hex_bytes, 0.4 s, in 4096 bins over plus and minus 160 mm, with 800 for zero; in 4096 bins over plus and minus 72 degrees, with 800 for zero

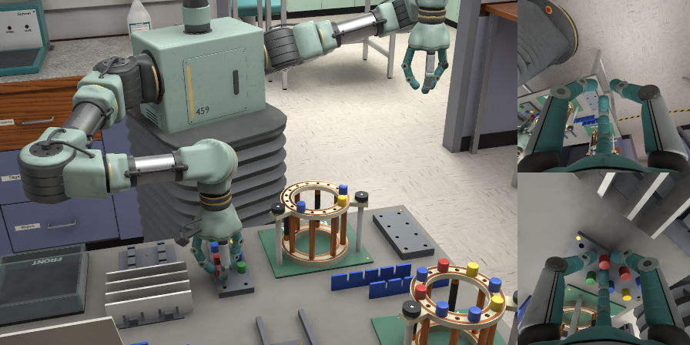R -99 699 924, 0 100 0, -28 0 96, 25, tips 0 -20 146, 18 10 147, -17 10 146. L 376 461 1294, 0 100 0, 91 0 41, 22, tips 0 19 147, 16 -10 146, -16 -9 147. Base. Camera 730, -2 47 88, 100 3 0

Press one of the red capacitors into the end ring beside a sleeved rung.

8047FF8017FF801823E388008308017BF7EB8048217E8800800800800800800800D89800800800800800800800800800800800800
